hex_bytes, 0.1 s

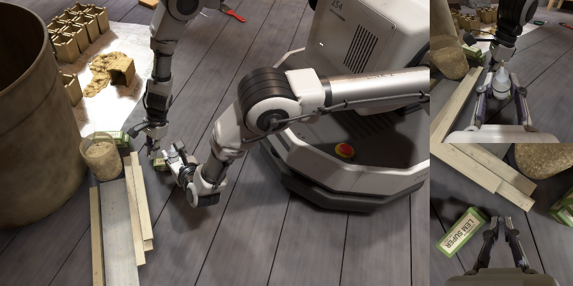R -210 856 646, -22 94 -27, -78 0 63, 10. L -120 742 561, -46 35 82, 87 0 49, 29. Camera 880, 1 78 63, 100 -1 0

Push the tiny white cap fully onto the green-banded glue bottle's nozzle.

81B8017B8800800800FFE800800800800800800C91
